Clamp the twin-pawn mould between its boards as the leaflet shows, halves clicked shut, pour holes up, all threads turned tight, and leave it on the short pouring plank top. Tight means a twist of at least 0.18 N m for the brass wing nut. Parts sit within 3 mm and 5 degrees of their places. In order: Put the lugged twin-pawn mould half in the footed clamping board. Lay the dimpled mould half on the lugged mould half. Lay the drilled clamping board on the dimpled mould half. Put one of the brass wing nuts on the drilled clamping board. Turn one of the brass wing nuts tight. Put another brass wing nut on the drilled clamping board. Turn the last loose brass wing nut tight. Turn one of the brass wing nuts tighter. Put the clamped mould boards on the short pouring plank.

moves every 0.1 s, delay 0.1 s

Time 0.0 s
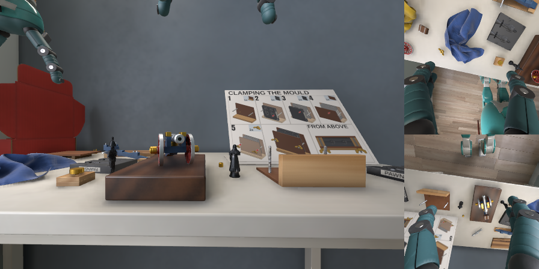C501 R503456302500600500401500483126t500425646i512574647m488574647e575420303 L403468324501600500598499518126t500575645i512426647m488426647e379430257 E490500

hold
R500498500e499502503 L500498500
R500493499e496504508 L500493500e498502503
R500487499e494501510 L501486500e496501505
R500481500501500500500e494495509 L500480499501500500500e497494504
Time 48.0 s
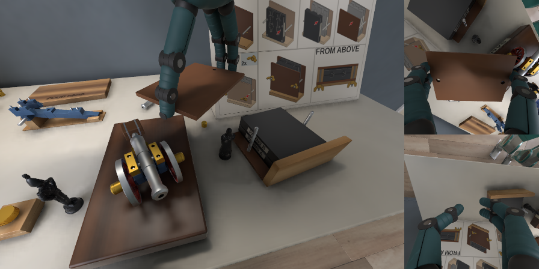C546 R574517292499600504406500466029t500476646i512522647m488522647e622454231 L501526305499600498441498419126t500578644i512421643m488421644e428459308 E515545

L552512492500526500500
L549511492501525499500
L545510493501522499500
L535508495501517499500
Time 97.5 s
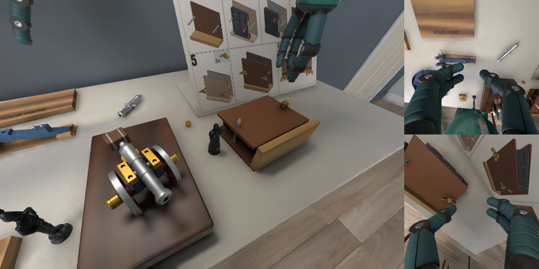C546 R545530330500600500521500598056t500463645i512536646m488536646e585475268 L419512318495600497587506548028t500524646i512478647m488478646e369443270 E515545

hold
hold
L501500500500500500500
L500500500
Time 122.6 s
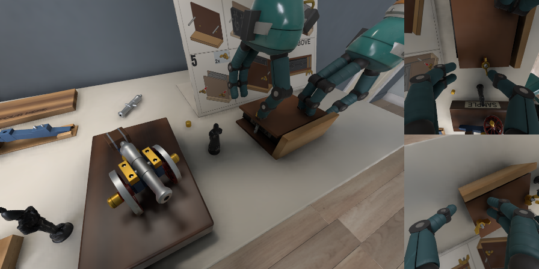C546 R560545314471596496406471483056t500463645i512536646m488536647e607486249 L520537314500600501538501408057t500538645i512464647m488464647e448468307 E515545

L496501514t500496500
L500501514
L505501513
L509501512t500496500
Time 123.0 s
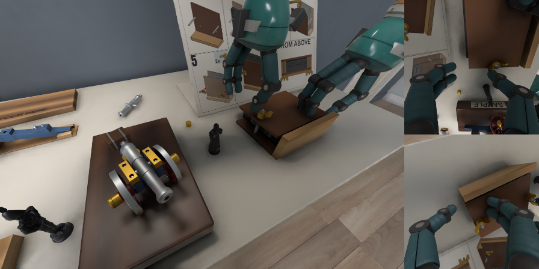C546 R561545314471596496406471483056t500463645i512536646m488536647e607486249 L519537319500600500538500408057t500538646i512464647m488464647e446468308 E515545

L512501509t500496500
L513501505
L514500500t500499500
L513500496t500501500
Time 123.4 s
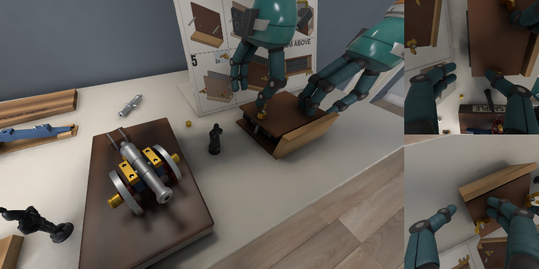C546 R561545314471596496406471483056t500463645i512536646m488536647e607486249 L523538322500600500538500408052t500533645i512464647m488464647e451468307 E515545

L510501493t500503500
R500516499 L507501490t500504500
L504502488t500505500
L500502488t500507500
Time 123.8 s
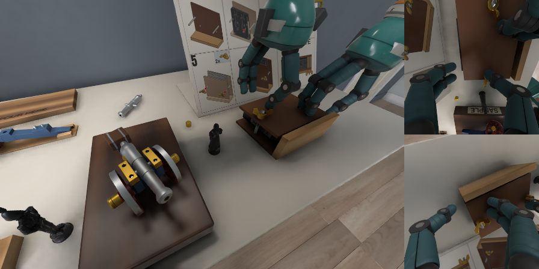C546 R561545314471596496406471483056t500463645i512536646m488536647e607486249 L527537318500600500538500408051t500532645i512464647m488464647e455468306 E515545

L495502489t500507500
Rm500495500 L491501491t500506501
Lt500505501
L497501500
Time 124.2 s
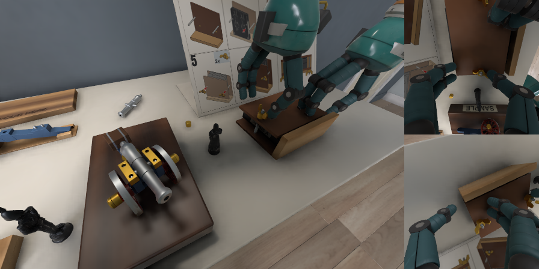C546 R560545314471596496406471483056t500463645i512536646m488536647e607487249 L525538313500600500538500408057t500538645i512464647m488464647e452468307 E515545

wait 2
Lt500499500
hold
Rm500494500 Lt500498500
L497501501t500497500
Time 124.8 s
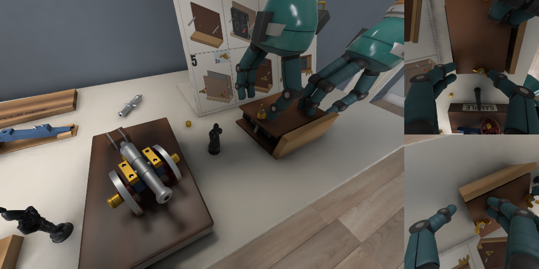C546 R560545314471596496406471483056t500463645i512536646m488536647e607487249 L525538313500600500538500408059t500540646i512464647m488464647e452468307 E515545

L493501501
L489501502t500497499
L488501505t500497499
L490501509t500497499
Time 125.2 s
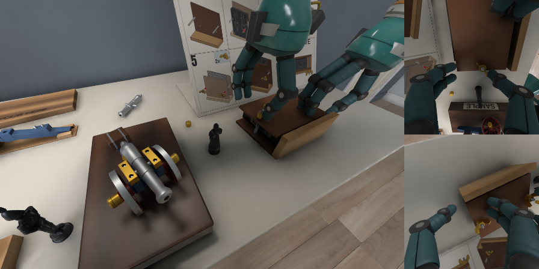C546 R560545314471596496406471483056t500463645i512536646m488536647e607487249 L522538313500600501538501408058t500539646i512464647m488464647e449468307 E515545

L493501511
L496501514t500496500
L499501515
L504501514
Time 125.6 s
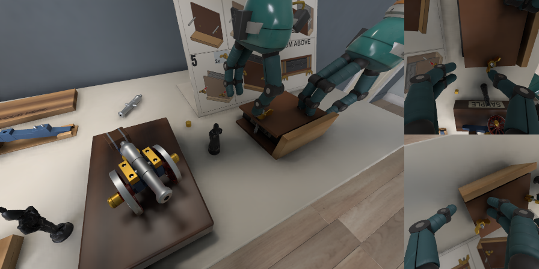C546 R560545314471596496406471483056t500463645i512536646m488536647e607487249 L519538317500600500538500408058t500539645i512464647m488464647e446468308 E515545

L509501512t500496500
L512501509t500496500
Rm500494500 L513501505
L514501500t500499500
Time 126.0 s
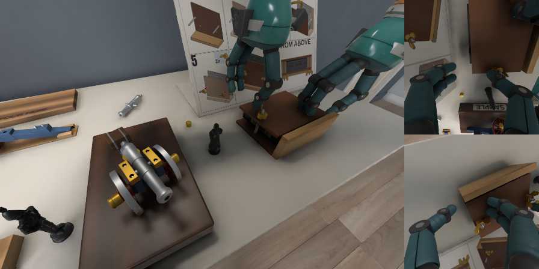C546 R561545314471596496406471483056t500463645i512536646m488536647e607486249 L521538322500600500538500408055t500536645i512464647m488464647e450468307 E515545

L513501496
L511501493t500502500
L508501491t500504500
L503501488t500505500
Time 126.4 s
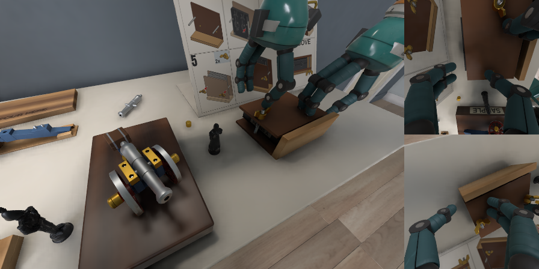C546 R560545314471596496406471483056t500463645i512536646m488536647e607486249 L526538320500600500538500408051t500532645i512464647m488464647e454468306 E515545

L499502488t500506500
L495502489t500507500
Ri500496501 L491502491t500506501
L489501495t500505501
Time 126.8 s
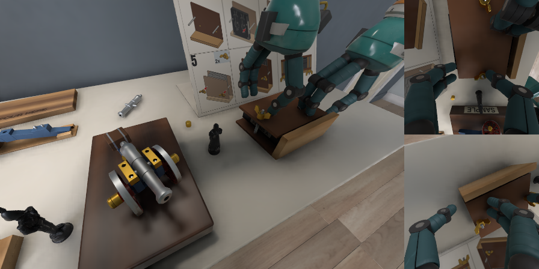C546 R560545314471596496406471483056t500463645i512536646m488536647e607487249 L526538315500600501538500408054t500535645i512464647m488464647e453468306 E515545

L487501499
L487502503
Rm500494500 L488502507
Ri500497502 L492501511t500498500
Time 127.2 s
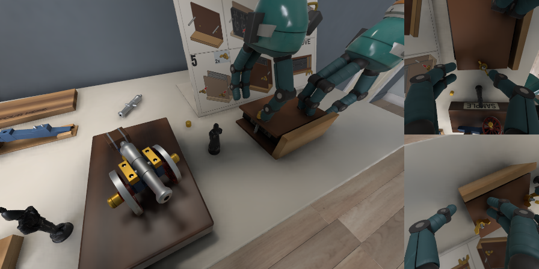C546 R560545314471596496406471483056t500463645i512536646m488536646e607487249 L521538314500600501539501408060t500541646i512464647m488464647e448468307 E515545

L495501513
L499501514t500496500
L502501514t500495499
L506501513t500494499
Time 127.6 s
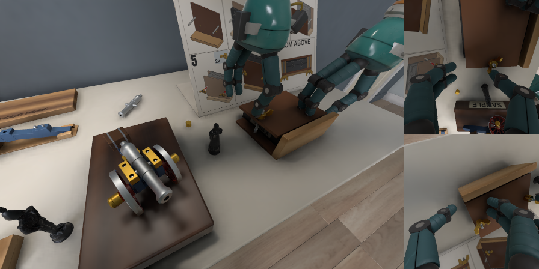C546 R560545314471596496406471483056t500463645i512536646m488536646e607487249 L519538318500600500538500408061t500542646i512464647m488464647e446468308 E515545

L509501512t500493499
L507500508t500494500
L502500502t500496500
L499500501
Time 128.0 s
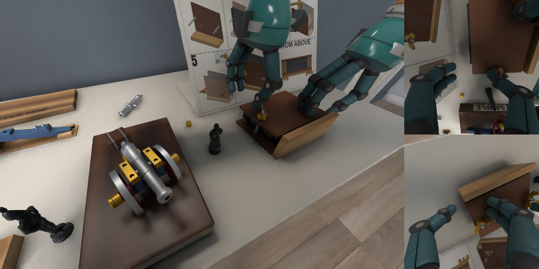C546 R560545314471596496406471483056t500463645i512536646m488536646e607487249 L521538322500600500538500408055t500536645i512464647m488464647e449468307 E515545

Lt500501500
Lt500502500
R501516499
Lt500502500
Ri500497502
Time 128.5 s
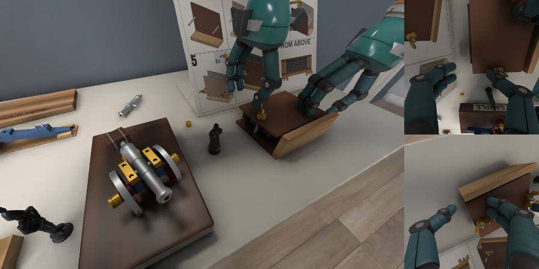C546 R560545314471596496406471483056t500463645i512536646m488536647e607487249 L520538322500600500538500408055t500537645i512464647m488464647e449468307 E515545

L501502501
L501503502
hold
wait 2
L502490503500497500500t500492500i500509499m500508500
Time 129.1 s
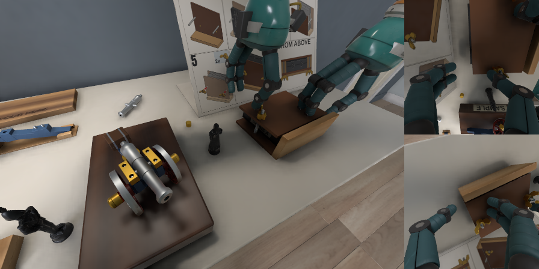C546 R560545314471596496406471483056t500463645i512536646m488536647e607487249 L520538322500600500538500408056t500537645i512464647m488464647e449468307 E515545

L503479506500491500500t500488500i500512499m500512500
L505471512500478500500t500488500i500512500m500512500
Rm500494500 L507470517500465499500t500488500i500512500m500512500
L508469519500459500500t500488500i500511500m500512500e511480498
